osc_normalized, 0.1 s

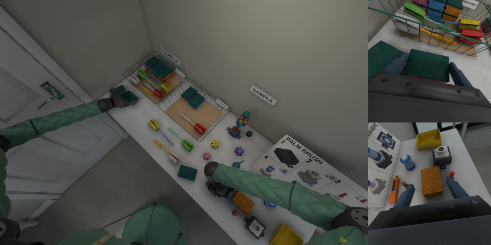R 516 -362 85, -20 -81 -56, -97 24 0, 80. L 812 506 38, 81 -21 -54, -25 -97 0, 101. Base. Camera 400 -142 1040, 36 20 -91, 43 -90 -3

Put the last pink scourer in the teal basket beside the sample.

[0.000, 0.000, 0.000, 0.000, 0.000, 0.000, -0.45, 0.003, 0.001, -0.005, -0.003, 0.002, -0.002, -0.65, 0.000, 0.000, 0.000]
